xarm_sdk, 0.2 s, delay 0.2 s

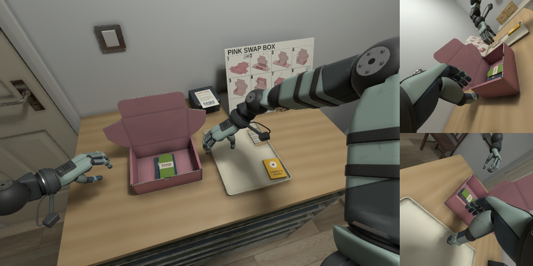R 493 -181 111, 1 0 -100, 6 100 0, 74, tips 13 -4 104, 17 83 105, 3 82 105, -11 83 102. L 479 179 138, 28 -41 -87, -51 71 -49, 28, tips 12 -19 105, 18 -60 105, 3 -60 105, -10 -60 102. Base. Head -14 49. Camera 130 -18 637, 64 -16 -75, -25 -97 0
right.set_servo_cartesian([493.0, -180.7, 110.6, 179.7, 0.3, 176.8])
right.set_gripper_position(779)
right.move_thumb(12.8, -3.9, 104.4)
right.move_index(17.3, 83.0, 105.1)
right.move_middle(3.0, 82.2, 105.2)
right.move_ring(-11.0, 83.1, 102.3)
left.set_servo_cartesian([478.6, 179.4, 137.9, -150.3, -0.5, -144.5])
left.set_gripper_position(300)
left.move_thumb(12.1, -18.6, 104.6)
left.move_index(18.1, -59.8, 105.1)
left.move_middle(3.0, -59.6, 105.2)
left.move_ring(-10.3, -60.1, 101.9)
base.move(0.0, 0.0, 0.0)
head.move(-14.3, 48.7)

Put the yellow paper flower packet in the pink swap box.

right.set_servo_cartesian([458.4, -270.9, 85.9, 180.1, 0.3, 175.4])
right.move_thumb(12.9, -3.4, 104.4)
right.move_index(17.3, 83.0, 105.2)
right.move_middle(3.1, 81.5, 105.1)
right.move_ring(-10.9, 83.3, 102.2)
left.set_servo_cartesian([478.8, 178.5, 137.9, -150.4, -0.5, -144.5])
left.set_gripper_position(297)
left.move_thumb(12.0, -18.7, 104.2)
left.move_index(17.6, -59.3, 105.1)
left.move_middle(2.9, -59.7, 105.1)
base.move(-0.1, 0.2, 0.0)
head.move(-14.2, 48.7)
